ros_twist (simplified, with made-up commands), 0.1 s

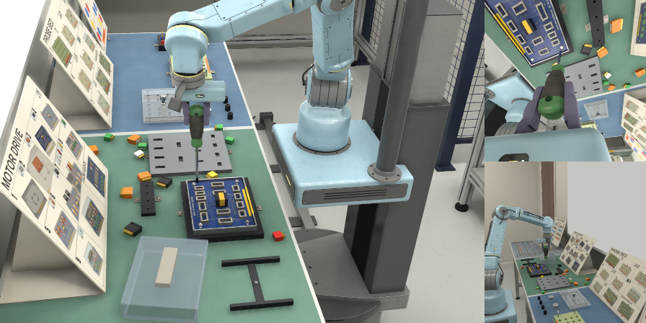R 460 266 195, -1 -3 -100, 99 -16 -1, 31. Base. Camera 562 1447 852, -16 -82 -54, -99 16 4

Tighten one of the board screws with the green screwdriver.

twist: {linear: {x: 0.000, y: 0.001, z: -0.009}, angular: {x: 0.00, y: 0.00, z: 0.00}}
gripper: {position: 0.000}
cmd_vel: {linear: {x: 0.000, y: 0.000}, angular: {z: 0.00}}
